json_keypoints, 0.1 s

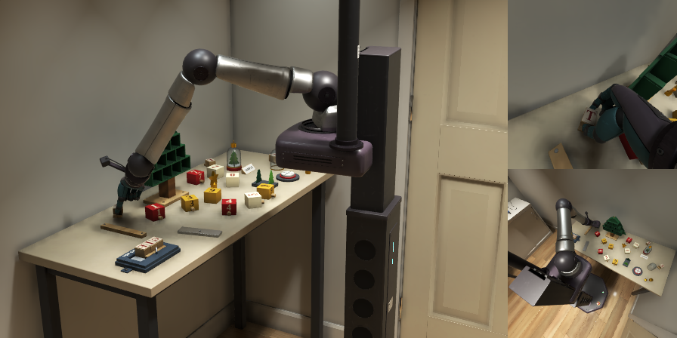R 683 148 41, 36 12 -93, 47 -88 7, 17, tips 15 23 124, 15 66 125, 7 44 68, -10 40 60, -21 40 55. Base. Camera -609 1922 863, 40 -86 -31, -91 -42 -1
{"arm": {"points": [639.5, 134.2, 152.2, 673.9, 164.8, 39.8, 691.6, 132.0, 42.5], "thumb": [14.9, 22.8, 123.9], "index": [15.3, 66.3, 125.2], "middle": [6.9, 44.0, 68.3], "ring": [-9.6, 40.1, 60.4], "little": [-20.7, 39.7, 54.9]}, "base": [0.0, 0.0, 0.000]}

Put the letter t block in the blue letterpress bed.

{"arm": {"points": [623.5, 152.4, 192.6, 659.2, 177.9, 80.3, 670.9, 158.8, 81.9], "thumb": [16.3, 39.5, 120.0], "index": [17.4, 50.8, 120.9], "middle": [6.8, 44.0, 66.1], "ring": [-9.7, 40.3, 58.9], "little": [-20.6, 39.6, 53.4]}, "base": [-0.1, 0.1, 0.000]}
